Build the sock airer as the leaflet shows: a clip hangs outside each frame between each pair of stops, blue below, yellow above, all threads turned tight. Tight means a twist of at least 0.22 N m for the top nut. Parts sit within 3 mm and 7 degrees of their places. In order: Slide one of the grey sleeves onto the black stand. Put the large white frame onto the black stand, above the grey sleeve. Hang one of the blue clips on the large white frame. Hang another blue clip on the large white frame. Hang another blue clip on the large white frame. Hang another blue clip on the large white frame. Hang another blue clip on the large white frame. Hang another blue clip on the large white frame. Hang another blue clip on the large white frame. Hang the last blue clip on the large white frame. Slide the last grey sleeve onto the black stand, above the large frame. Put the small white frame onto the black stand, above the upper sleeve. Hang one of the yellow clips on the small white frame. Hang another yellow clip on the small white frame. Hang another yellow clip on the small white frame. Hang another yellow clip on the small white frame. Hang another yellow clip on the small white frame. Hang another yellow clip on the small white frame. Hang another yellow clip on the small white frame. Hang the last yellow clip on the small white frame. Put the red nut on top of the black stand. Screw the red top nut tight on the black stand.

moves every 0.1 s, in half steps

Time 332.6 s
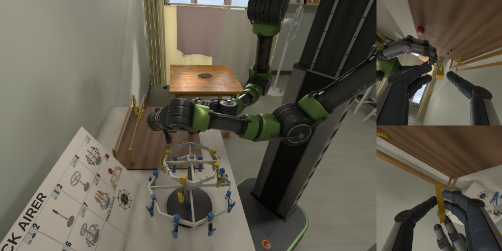C535 R486623429412545484539547420006t500489645i512513646m488512646e593606495 L480613420498553585405525482026t500522645i512478647m488479647e583588381

Lt500496501i500505500m500505500
Lt500496501i500505500m500506500
Lt500496500i500505500m500505500
Lt500494500i500505500m500506500
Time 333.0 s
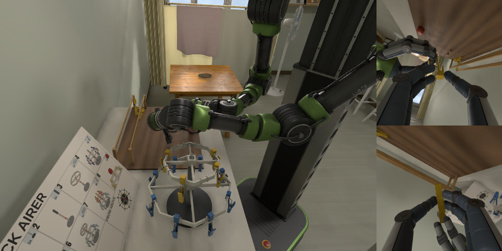C535 R486623429412545484539547420006t500489645i512513646m488512646e593606495 L480613420498553585405525482016t500518646i512484647m488485647e584588381

Lt500494500i500505500m500506500
Lt500495500i500505500m500506500
Lt500500499i500501500m500506500
Lt500496498i500503499m500502499
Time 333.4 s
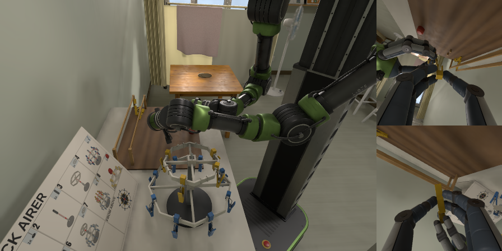C535 R486623430412545484539547420006t500489645i512513646m488512646e593606495 L480613419498553585405525482008t500514646i512488647m488491648e583588381

Lt500492497i500505498m500503498
Lt500489496i500507497m500505497
hold
Li500509497
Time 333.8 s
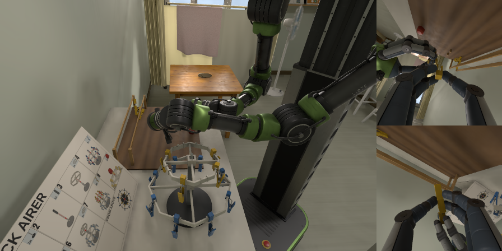C535 R486623429412545484539547420006t500489645i512513646m488512646e593606495 L480613419498553585405525482005t500512645i512488647m488492646e583588381

hold
Li500509496
Rt500505498m500495498
hold
Rt500502499i500496498m500498499
Rt500501500i500500501m500500501
Rt500499500i500502500m500502500
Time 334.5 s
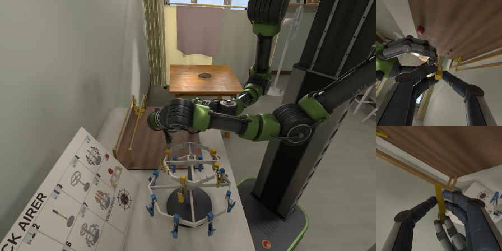C535 R486623429412545484539547420007t500489645i512514646m488512647e593606495 L480613420498553585405525482004t500511645i512488647m488493646e583588381

Rt500497500i500503500m500503500
Rt500496500i500503499m500503499
Rt500491500i500507499m500507499
Rt500491500i500504500m500507499
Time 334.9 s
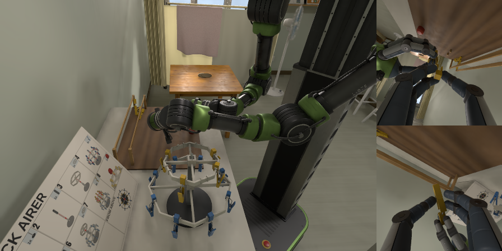C535 R486623429412545484539547420014t500486645i512517646m488516646e593606494 L480613420498553585405525482002t500510645i512488647m488494646e584588381

Rm500505500 Li500510496m500501499
Rt500497501m500502501
hold
R509494500
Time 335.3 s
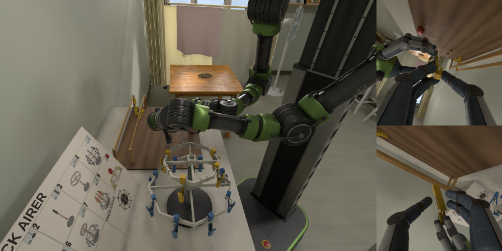C535 R486623429412545484539547420026t500478646i512521646m488522647e593606495 L480613420498553585405525482002t500510645i512488647m488494645e584588381

R519490503
R531482506498502501500
R542476512494502501500
R539478518482504499500 L502490490497500499500
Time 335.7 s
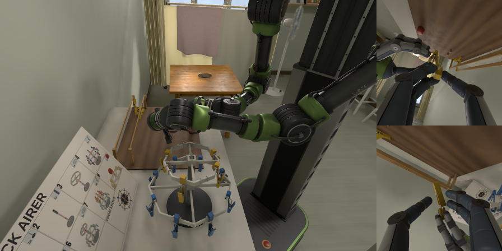C535 R490620430412545484538546420026t500478646i512521646m488521647e593605498 L480613419498553585405525482002t500510645i512488647m488494645e584588381

R522486525463508501500 L499474474490500498500
R501494530446514502500 L498450446480496496500
R485502535435518503500 L501428419467490491500
R479504536429520503500 L511414397457480487500
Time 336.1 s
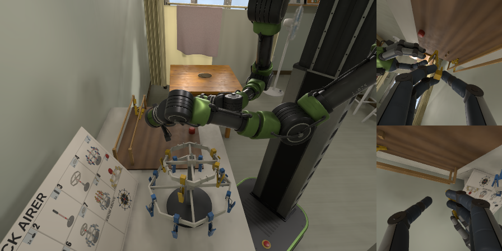C535 R492619435411539478532522408026t500478646i512521646m488521647e597603501 L479607412498561579406525478002t500510645i512488647m488494645e581586379

R477506537427522504500 L524408386450470485500
R477506537426526507500 L542418389448458486500t500494498i500511496m500500501
R477506537426528507500 L560430399450448487500
R476506535429530508500 L576450415454440490500
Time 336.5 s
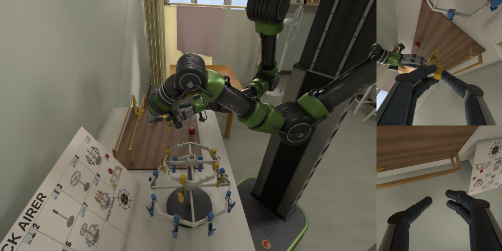C535 R488620441407527476520485403026t500478646i512521646m488521647e604602498 L483594394490580559414523455002t500510645i512488647m488494646e581586378

R477506532430530510500 L590470431460436494500
R476506530431532511500 L602490448467432500500
R476506530431534511500 L612508461471428504500
R476506530432536511500 L610524472477432508500
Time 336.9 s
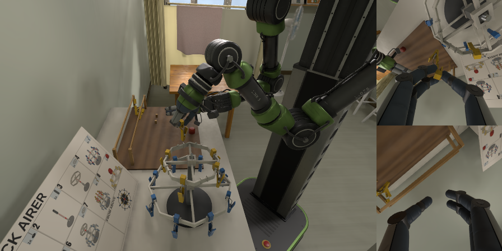C535 R483621446402513485506446416026t500478646i512521646m488521647e606603494 L498590382474591533439511422002t500510645i512488647m488494646e591594382

R478506530432538511500 L598536478484442507500
R478506530433538512500 L571540483490458507500
R476506529435540512500 L539536485
R476504529435540512500 L517528488498490501500
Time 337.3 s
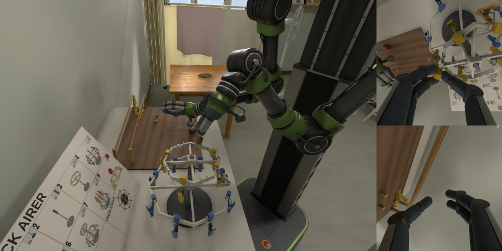C535 R478622453400503508494414449026t500478646i512521646m488521647e603605489 L513596377461591513469500405002t500510645i512488647m488494646e605602385

R476504529435540512500
R477504528436542513500
R476502529438544513500
R477502528438544513500
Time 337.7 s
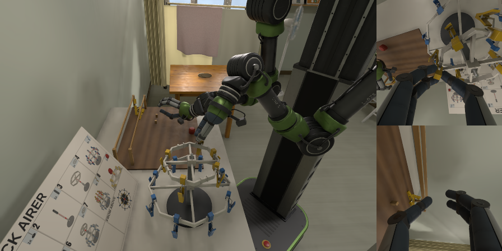C535 R473623458405503532493401487026t500478646i512521646m488521647e599607484 L513598376461591512470500405002t500510645i512488647m488494646e606603385

R476502529438544513500 Li500512495m500501499
R476502529439544514500
R476502529440546514500
R476502529440546512500
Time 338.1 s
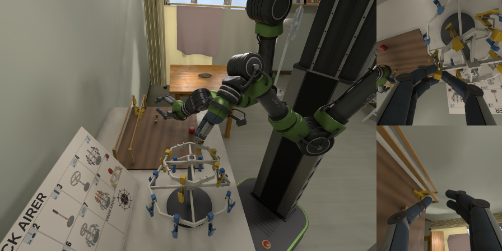C535 R469624464416512553502403525026t500478646i512521646m488521647e592610478 L513598376461591512470500405002t500510645i512488647m488494646e606603385

R476500529440546512500
R476500529440546512500
R476500529440548512500
R476500529440548512500
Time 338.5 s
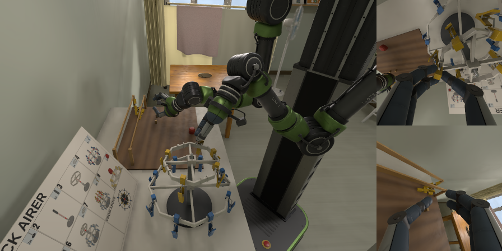C535 R465625469432529568521419555026t500478646i512521646m488521647e585611473 L513598376461591512470500405002t500510645i512488647m488494646e606603385

R476500530440548512500
R476500530440548512500
R475498533440548512500
R475498533440546512500
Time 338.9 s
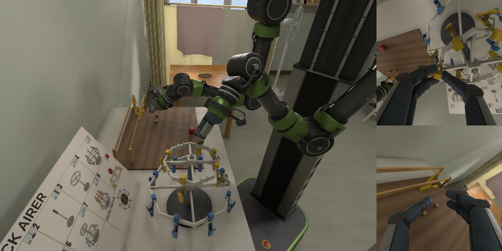C535 R460626475450551570544445571026t500478646i512521646m488521647e576612469 L513598376461591512470500405002t500510645i512488647m488494646e606603385

R475498533440546512500
R475498533440546512500
R475498533440548512500
R478500534440546512500
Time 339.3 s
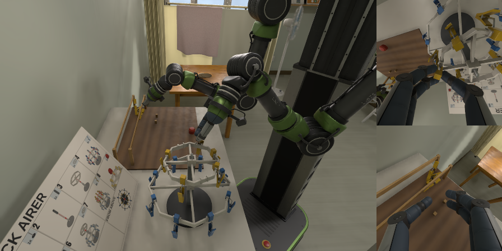C535 R456627480465572560567475570026t500478646i512521646m488521647e568612468 L513598376461591512470500405002t500510645i512488647m488494646e606603385

R478500534440546512500
R478500534440544512500
R478500534439544510500
R476500535437544511500
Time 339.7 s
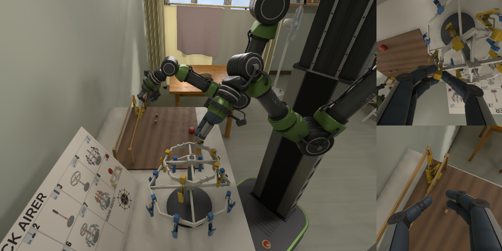C535 R452627486473589538585504552026t500478646i512521646m488521647e562611469 L513598376461591512470500405002t500510645i512488647m488494646e606603385

R477502537437544511500
R477502537438542513500
R480502538438542513500
R481502537436540513500
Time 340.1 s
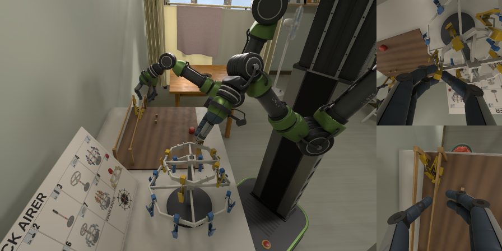C535 R447628491473596509594524523026t500478646i512521646m488521647e558610473 L513598376461591512470500405002t500510645i512488647m488494646e606603385

R481502535436540513500 Lt500495498m500500501
R483502532442534513500
R487502525454528510500
R492500517470518507500
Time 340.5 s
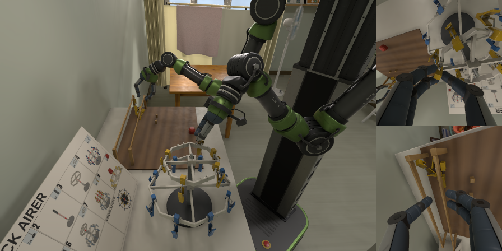C535 R444629496466592481594534492026t500478646i512521646m488521647e556610476 L513598376461591512470500405002t500510645i512488647m488494647e606603385

hold
hold
hold
R503506501500500500500 L502498499501492497500
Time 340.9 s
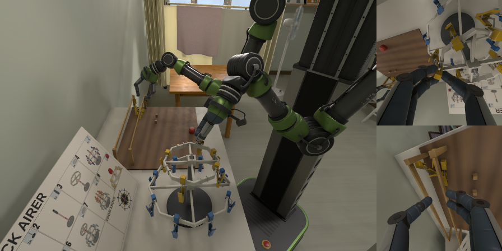C535 R443629497463590477593534486026t500478646i512521646m488521647e556610476 L513598376461591512470500405002t500510645i512488647m488494647e606603385

R503514501 L499500498501482493500
R502528499 L497500497504468489500
R502536499 L497504497507462486500
R501544497498500501500 L498508496506468489500
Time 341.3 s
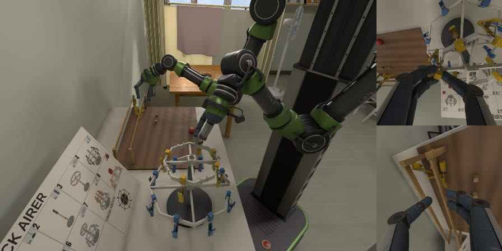C535 R443633497464590477593534486026t500478646i512521646m488521647e557610476 L513598376465593509485503401002t500510645i512488647m488494647e602601386

R502544499 L501514497503480492500
R500544500 L503516497
R500540500 L503516497
R497540499 L504516498
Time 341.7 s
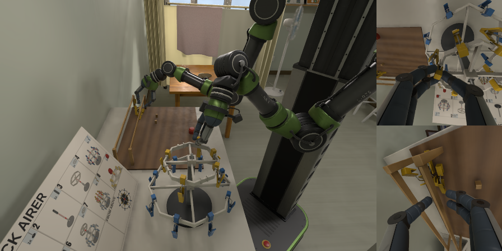C535 R442640497463590476593534486026t500478646i512521646m488521647e558610476 L512601375467594507494505400002t500510645i512488647m488494647e600600386

R495540498 L504514498500502500500
R493540499 L504512498
R491538500 L504508498
R491534500
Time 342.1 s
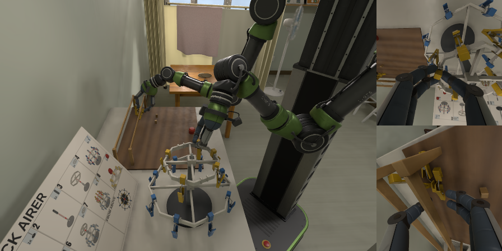C535 R441649497463590476593534486026t500478646i512521646m488521647e558610476 L512604375467594507493505400002t500510645i512488647m488494647e602601386

R489530500 Lm500501499
R491524500
R493518499
hold
